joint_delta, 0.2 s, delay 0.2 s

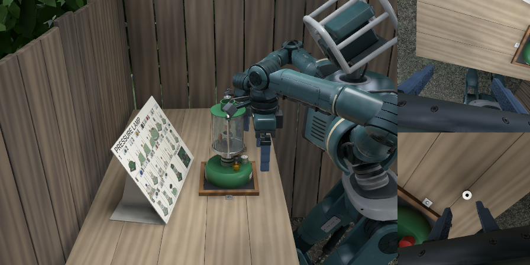R joints 115 80 -122 128 -91 82 81, 334 -325 95, 0 0 -100, -56 -83 0, 47. L joints -8 126 37 119 -46 92 -135, 314 273 331, 0 0 -100, 0 -100 0, 110. Torso joints 351. Base. Camera 413 1234 881, 5 -89 -45, -100 -4 -4

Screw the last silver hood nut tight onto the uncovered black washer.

R421505472485425425470500 L500500500500500501500500 B500500500
